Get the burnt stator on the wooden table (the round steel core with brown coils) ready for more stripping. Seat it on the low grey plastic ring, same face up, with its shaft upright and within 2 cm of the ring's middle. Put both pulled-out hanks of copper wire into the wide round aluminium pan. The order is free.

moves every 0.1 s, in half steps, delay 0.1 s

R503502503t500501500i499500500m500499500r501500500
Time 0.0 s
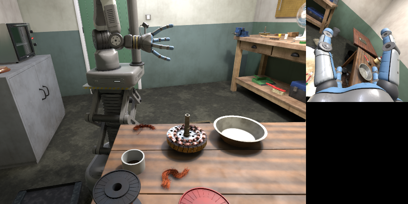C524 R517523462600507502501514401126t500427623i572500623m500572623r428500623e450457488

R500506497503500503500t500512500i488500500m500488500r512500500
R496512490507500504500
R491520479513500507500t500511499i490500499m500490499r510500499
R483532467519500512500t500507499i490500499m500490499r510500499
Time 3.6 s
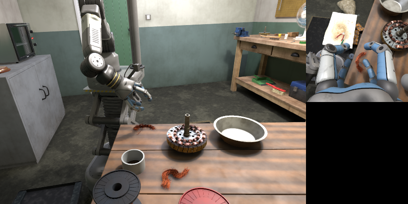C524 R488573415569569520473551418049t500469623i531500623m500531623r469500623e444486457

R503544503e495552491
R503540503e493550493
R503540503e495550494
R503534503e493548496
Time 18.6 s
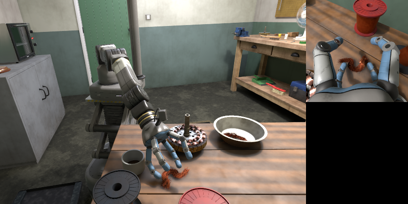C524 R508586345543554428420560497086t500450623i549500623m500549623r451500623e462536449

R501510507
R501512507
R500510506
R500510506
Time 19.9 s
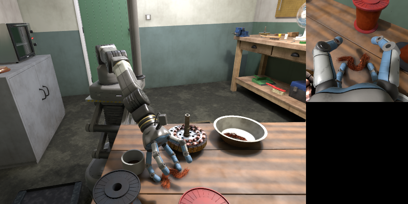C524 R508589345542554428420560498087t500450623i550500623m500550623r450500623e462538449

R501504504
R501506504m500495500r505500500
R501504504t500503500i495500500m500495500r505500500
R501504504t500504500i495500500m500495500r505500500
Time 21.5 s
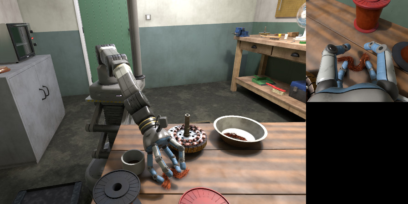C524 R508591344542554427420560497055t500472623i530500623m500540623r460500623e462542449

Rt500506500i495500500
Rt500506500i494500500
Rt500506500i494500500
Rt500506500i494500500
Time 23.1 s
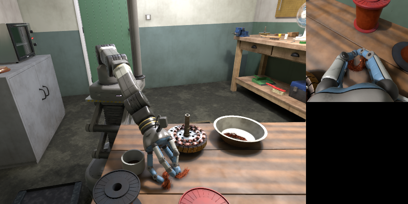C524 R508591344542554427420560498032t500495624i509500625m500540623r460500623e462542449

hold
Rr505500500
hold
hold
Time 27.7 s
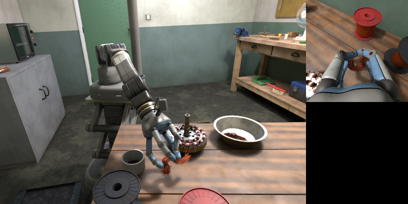C524 R508578344542554428420560498031t500495622i509500623m500539623r461500623e462531450

hold
hold
hold
hold
R500500508i497500499
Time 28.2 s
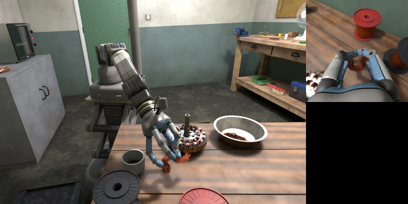C524 R508577344542554428420560498031t500495622i509500623m500539623r461500623e462531450

hold
hold
R500498506i497500498
hold
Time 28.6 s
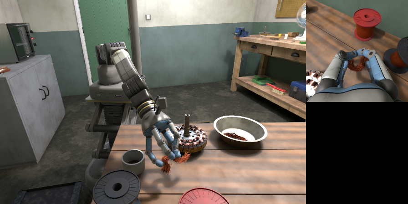C524 R508577345542554428420560498031t500495622i509500623m500539623r461500623e462529450

hold
hold
hold
hold
hold
hold
hold
hold
hold
hold
hold
hold
Rt500501499
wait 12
R510492510
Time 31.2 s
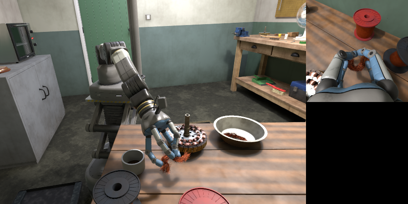C524 R508577345542554428420560498031t500495621i509500623m500539623r461500623e462529450

R521480516499498501500i498500499
R532466525499496501500
R542456532500496500500
R557450540499494499500
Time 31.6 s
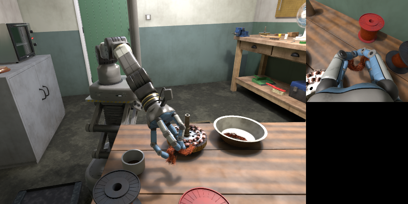C524 R513572348544554428420559496031t500495621i509500623m500539623r461500623e463524451

R568446546497492500500
R575452553497490500500
R580460556497488500500
R586470556497488500500
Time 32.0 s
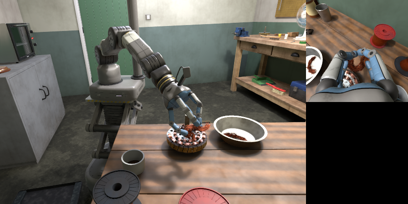C524 R528561358549552430421560489031t500495621i509500623m500539623r461500623e468515457

R590480558499488499500
R590494558497486497500
R592506559499486499500
R590522558500488500500
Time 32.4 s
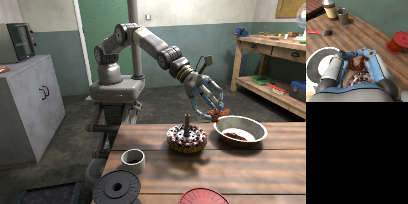C524 R546558371556550435423561480031t500495621i509500623m500539623r461500623e475513463

R588536555499488499500
R582548552499490499500
R575554547500492500500i497500498
R564556541500492500500
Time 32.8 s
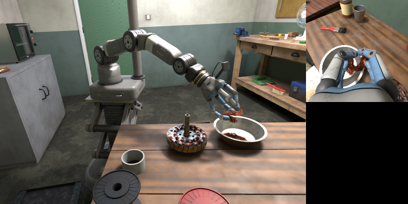C524 R564566382562550439425561474031t500495621i509500623m500539623r461500623e483520466

R550552535499494499500i497500499
R536538526499496499500i497500499
R525526518499498499500
R517514512
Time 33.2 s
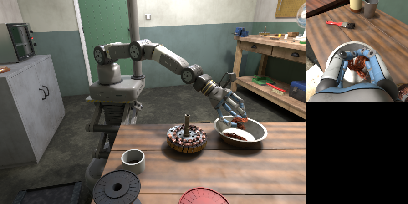C524 R572576388565549442427562470031t500495621i509500623m500539623r461500623e488530468

hold
hold
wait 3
R507502504
hold
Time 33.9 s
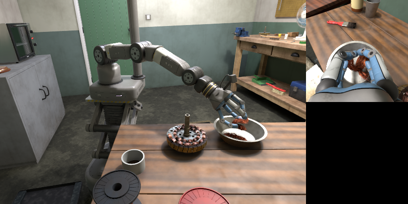C524 R573577389565548442427562470031t500495621i509500623m500539623r461500623e488532468

R507502504
R507500504
hold
hold
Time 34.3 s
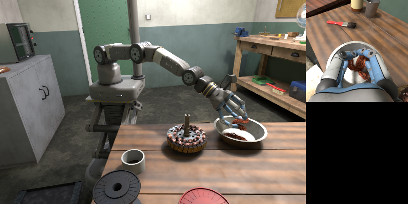C524 R573577388565548442427562470031t500495621i509500623m500539623r461500623e488533468

hold
R505504506
R505514506
R507524504
R508528506
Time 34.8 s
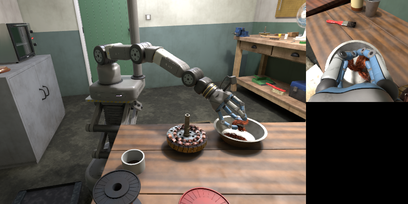C524 R573579389565548442427562470031t500495621i509500623m500539623r461500623e488533468

R508526506
R508516506
R505506506
R505500506
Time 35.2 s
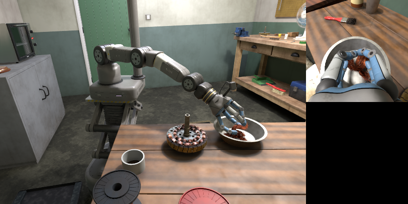C524 R573583388565548442427562470031t500495621i509500623m500539623r461500623e489538467

hold
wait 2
Rt500491502i507500501m500498500r502500500
Rt500477503i525500503m500502500r498500500
Rt500465502i531500502m500504500r496500500
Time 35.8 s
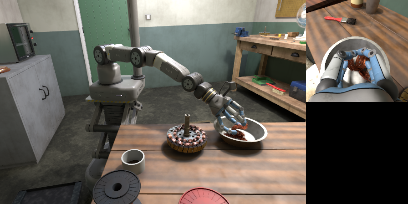C524 R573583388565548442427562470035t500491622i512500623m500539623r461500623e488537467

Rt500468500i531500500m500504500r496500500
Rr496500500
Ri510500498r498500500
Rt500498499
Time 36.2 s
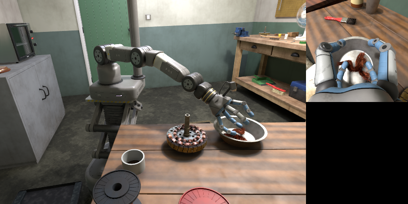C524 R573583388565548442427562470074t500456623i543500624m500543623r457500623e488537467

Ri500500499
Rt500501500
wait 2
R507486504i499500500
R505468506t500506500i494500500m500494500r506500500
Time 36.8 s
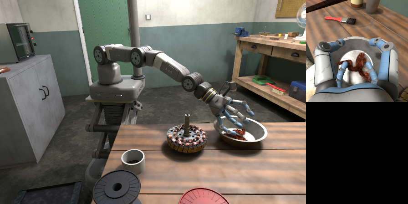C524 R573583388565548442427562470074t500456623i544500623m500543623r456500623e489537467

R493450504504502504500t500512500i488500500m500488500r512500500
R476436501507504510500t500512500i488500500m500488500r512500500
R449438496512508516500t500502500i496500500m500497500r504500500
R425446494518510519500t500510498i484500496m500485496r515500496
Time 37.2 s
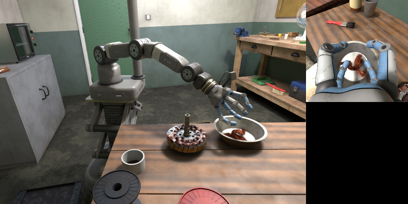C524 R570573388563552442425560472056t500466623i536500623m500535623r465500623e487527468

R417452493519512520500t500503499i496500499m500496499r504500499
R413454492518514519500t500512497i484500495m500483495r517500495
R410456492519514518500t500498501i502500502m500502502r498500502
R410460492519514518500t500505499i492500498m500492498r508500498
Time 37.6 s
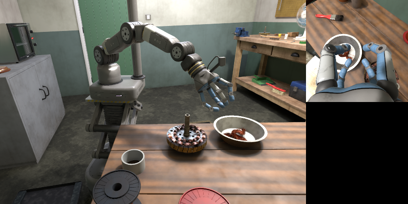C524 R552562386550567445416552487040t500472622i526500621m500526621r474500621e479510468

R408470490519514518500t500496502i507500503m500508503r493500503
R411484490522514518500m500506502
R428510494522512518500r493500502
R449532496521510516500
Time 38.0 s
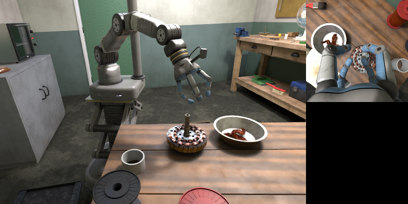C524 R531555384536581453409542503041t500472623i526500622m500526622r474500623e472503467

R472542496515506513500
R489536500510504507500
R497520503504502504500
R500508503
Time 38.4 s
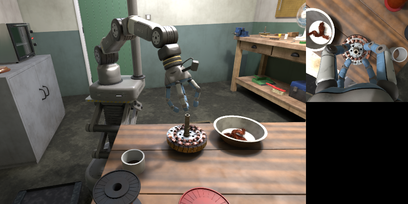C524 R523563383526589461406533512045t500471623i529500623m500529623r471500623e472508463

hold
hold
R506512503
R507524502501500499500
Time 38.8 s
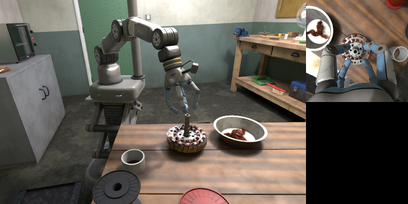C524 R522563383525589462406532513046t500471623i529500623m500529623r471500623e472509463

R507534502
R506538503
R504540504
R503538503t500504500i495500500m500495500r505500500
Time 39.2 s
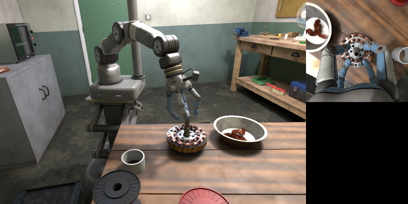C524 R524570383526589462406532513046t500471623i529500623m500529623r471500623e473511462

R500534503t500506498i490500497m500490497r510500497
R500528503t500504500i496500500m500496500r504500500
Rt500507497i489500496m500489496r511500496
R503504503t500498501i501500501m500501501r498500501
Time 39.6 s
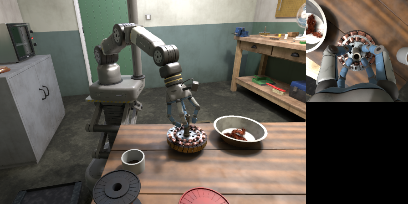C524 R523577383526589462406532513034t500476622i523500622m500523622r477500622e473513461

Rt500499501i502500501m500502501
Rt500501502i499500502m500499502r501500502
Rr503500501
Rt500505500
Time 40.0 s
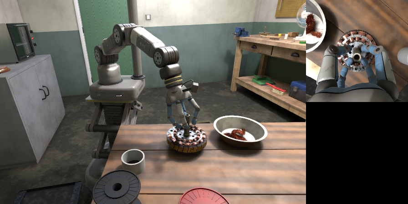C524 R524578383526589462406532513034t500476623i523500623m500523623r477500623e473513461

Rt500505500i495500500m500495500r505500500
Rt500505500i495500500m500495500r505500500
Rt500505500i495500500m500495500r505500500
Rt500505500i495500500m500495500r505500500
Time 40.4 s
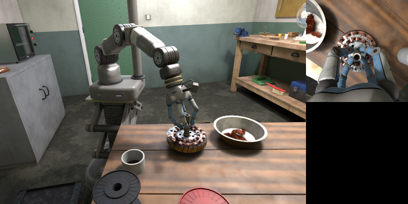C524 R524578383526589462406532513022t500482623i517500623m500517623r482500623e473513461

Rt500505500i494500500m500494500r505500500
Rt500500499i500500499m500494500r505500500
Ri500500499m500494500r506500500
Rm500499499r506500500
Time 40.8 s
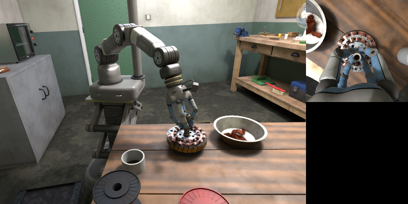C524 R524578383526589462406532513014t500485624i515500624m500512624r487500624e473513461

Rt500511495i484500493m500487492r512500493
R501502501t500519491i474500485m500478485r521500485
Rt500520490i472500483m500476483r523500482
Rt500518490
hold
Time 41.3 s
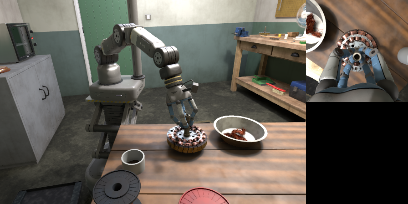C524 R524578383526589462406532513011t500486623i514500623m500510623r490500623e473513461

hold
hold
hold
R503498503
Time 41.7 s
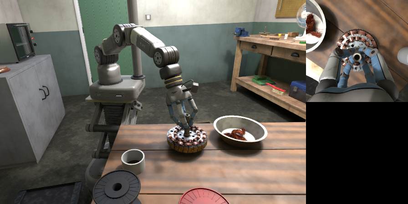C524 R524578383525589462406532513011t500486623i514500623m500510623r490500623e473513461

hold
R503496503t500519489i472499482m501477484r522499484
R500492503t500521487i469499478m501474481r525499481
R500490503t500523485i467499475m501472478r527499478
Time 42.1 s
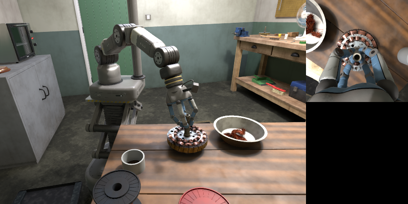C524 R524578383525589463406532513009t500486623i514500623m500509622r491500622e473513461

R503488503t500524483i466499473m501471476r529499476
R503486503i466499473m501471476r529499476
R501482504t500524484i466499474m501471477r528499477
R500480503i466499473m501471476r528499476
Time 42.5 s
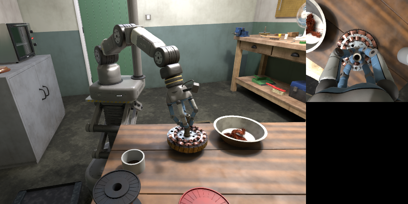C524 R524578382525590463406532513009t500486623i514500623m500509622r491500622e473513461

R500474503m500470475r529500476
R500468503
R498462504
R491444503
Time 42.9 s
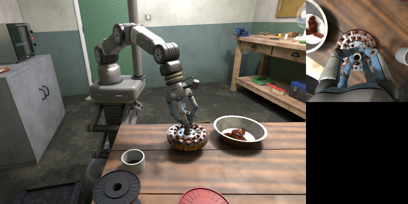C524 R524574382525589463406532513009t500486623i513500623m500509622r491500622e473512461

R480440497499504499500
R462448486499508499500
R447464479499510501500
R433464470499514501500
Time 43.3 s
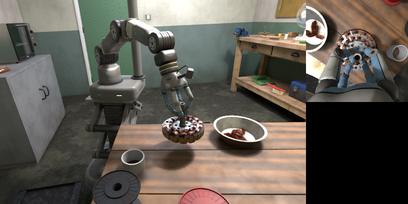C524 R517566379524589462407532517009t500486623i514500623m500508622r491500622e470509462

R423462465499516499500
R415466462499518499500
R412472462497518500500
R419482464499518501500
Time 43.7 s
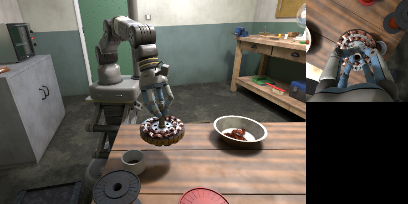C524 R500560370519589459410532528009t500486623i513500623m500508622r491500622e463508458

R427492470500516500500
R441502479499514499500
R454506486497510500500
R469504493499506501500
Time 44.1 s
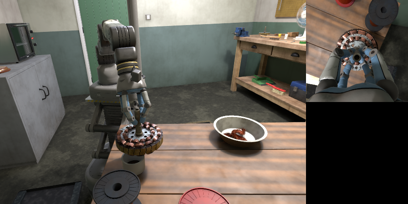C524 R485561362514590458413532538009t500486623i513500623m500509622r491500622e457512454

R479502498499506501500
R490496504
hold
hold
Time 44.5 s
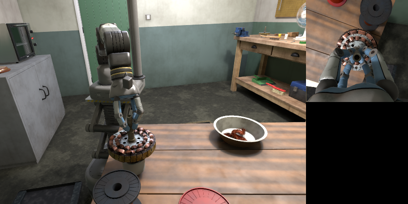C524 R480564360512590458414531541009t500486623i514500623m500508622r491500622e456514452

hold
hold
R500488511
R500486511
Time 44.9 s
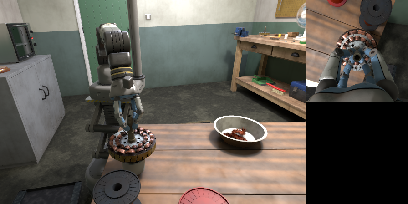C524 R481564360512590458414531541009t500486623i513500623m500508622r491500622e456514452

R500486511
hold
hold
R501502507
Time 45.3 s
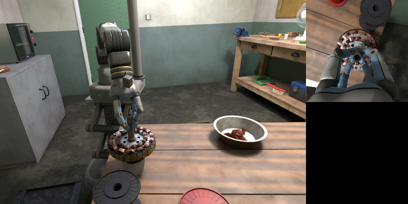C524 R481563360512590458414531541009t500486623i514500623m500508622r491500622e456514452

R503514506
R501520507
R500516508
R501512507500500500500
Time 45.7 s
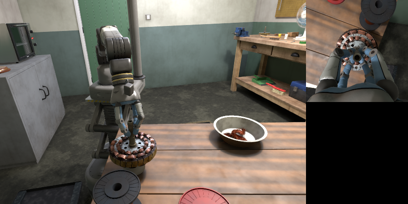C524 R481569359512590458414531541009t500486623i514500623m500508622r491500622e456515452

R501508507501500501500
R500506508501500501500
R500504508
R501502510
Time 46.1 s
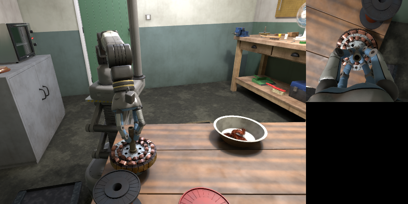C524 R481573359512591459414530542009t500486623i514500623m500508622r491500622e456519450

R500500511
R500500511
hold
hold
